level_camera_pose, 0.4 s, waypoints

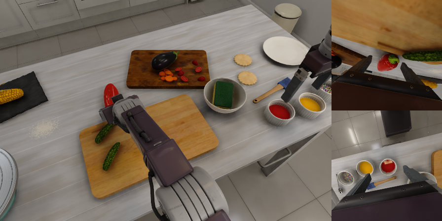R 401 485 410, 0 100 0, -91 0 -40, 110. L -184 599 446, -36 69 62, -86 0 -50, 98. Camera 643, -1 82 58, 100 2 0
R600621353500600500409500460110 L454650361464569562414500450098

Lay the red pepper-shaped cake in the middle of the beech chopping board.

L451651367458555572414500450094
